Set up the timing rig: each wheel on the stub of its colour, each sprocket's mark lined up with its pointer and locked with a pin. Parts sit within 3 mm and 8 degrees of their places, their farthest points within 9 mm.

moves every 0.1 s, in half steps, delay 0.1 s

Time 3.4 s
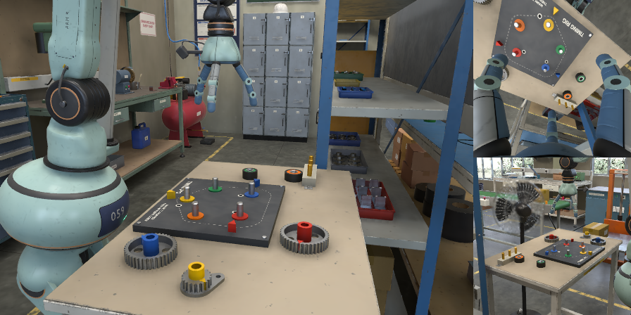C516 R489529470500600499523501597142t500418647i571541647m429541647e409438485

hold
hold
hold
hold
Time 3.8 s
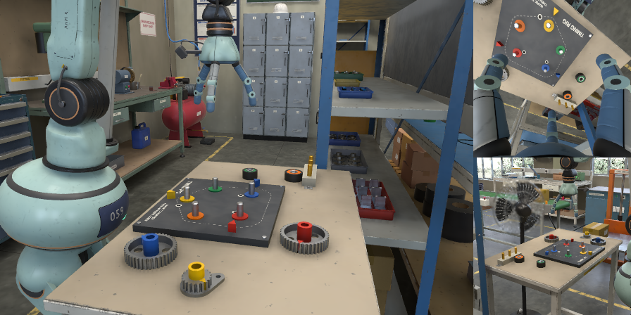C516 R489529469500600499522500597142t500418647i571541647m429541647e408438485

hold
R508512518500498500500t500511500i491495500m509495500
R517526538500494500500t500512500i490494500m510494500
R526544556500488500500t500511500i491495500m509495500
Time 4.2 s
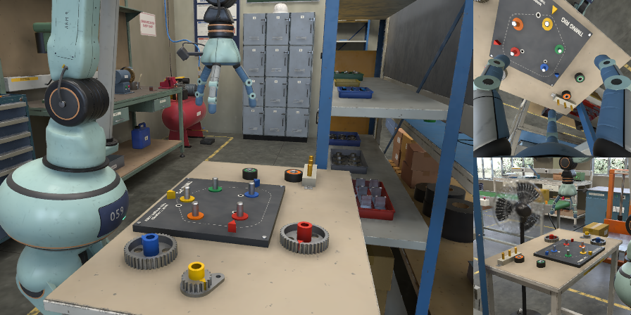C516 R491532473500600499520501598130t500427647i563536647m437536647e411438485

R531558569500484500500t500507499i491495499m509495499
R536568574500482500500t500506500i491495500m509495500
R534574575502478499500t500505500i491495500m509495500
R532576571502478499500t500506500i490494500m510494500
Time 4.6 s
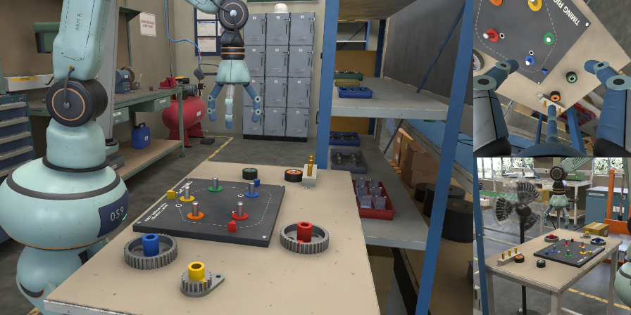C516 R498546489500600499507501600109t500435647i553531647m447531647e423441485

R531578569502480499500t500507500i490494500m510494500
R531582567502480499500t500508500i490494500m510494500
R531582563502478499500t500508500i490494500m510494500
R529582559499480498500t500508500i490494500m510494500
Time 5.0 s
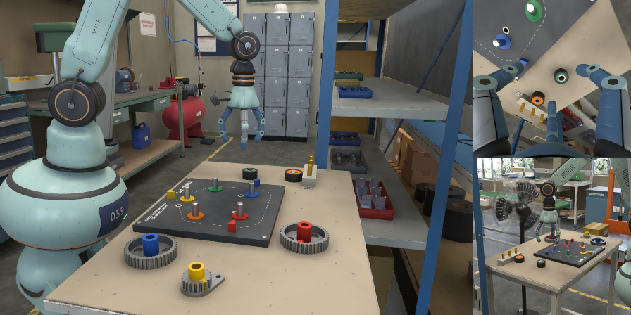C516 R505563503500600499491501600085t500445647i541524647m459524647e439447490

R525582555499482498500t500508500i495497500m505497500
R517568538502488499500t500508500i495497500m505497500
R511550524502492499500t500511500m504498500
R504526509t500503500i495497499m505497499
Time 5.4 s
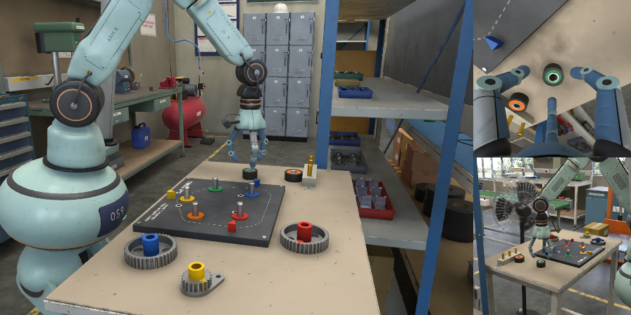C516 R509578512500600499481501598067t500455647i535520647m466520647e451455495

Rt500514497i481489494m519489494
Rt500504499i495497499m505497499
Rt500515497i486492496m513492496
R502502499t500498502i509506503m490506503
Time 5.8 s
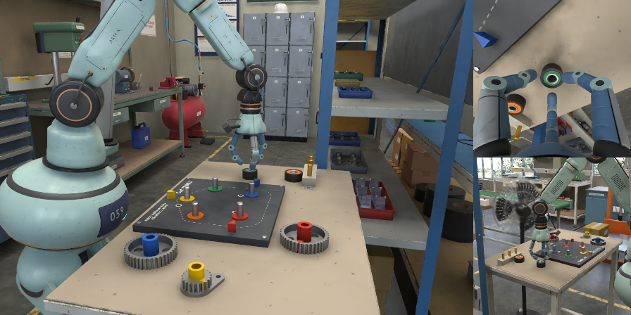C516 R509579512500600499480501598043t500465645i523513644m477513644e451455495

R503514501t500497501
R502526504
R501526502
R500520500i502501500
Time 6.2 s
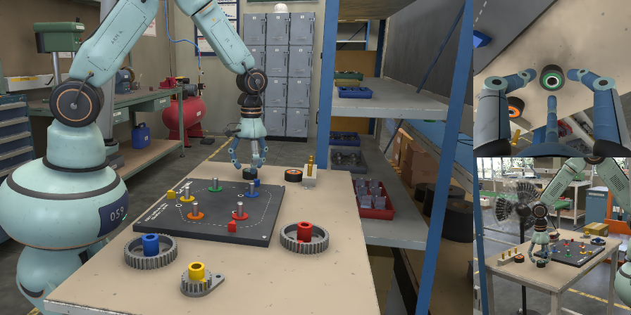C516 R510583513500600499480501598058t500463646i531518647m468518647e453456496

R500518500
R500516500
R500510500
hold
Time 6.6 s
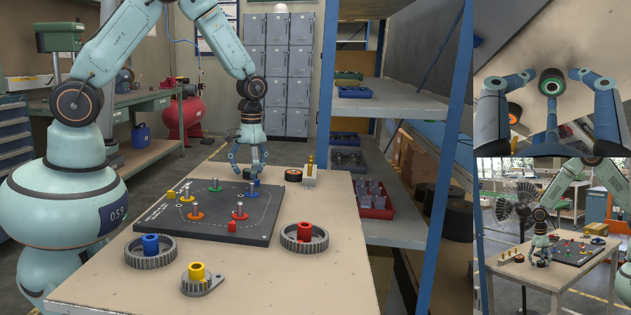C516 R510587513500600499480501598059t500462646i532519647m467519647e455458496

hold
hold
Rt500504501i496497500m505497500
hold
Rt500505500i496497500m505497500
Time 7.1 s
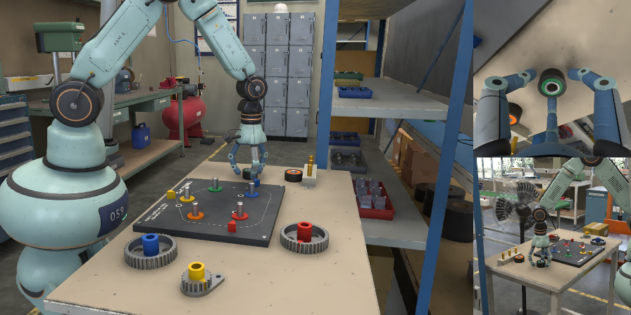C516 R510587513500600499480501598053t500465647i530517647m470517647e456459496

Rt500506500i495497500m505497500
Rt500506500i495497500m505497500
Rt500505500i495497500m505497500
Rt500501500i499500500m501499500
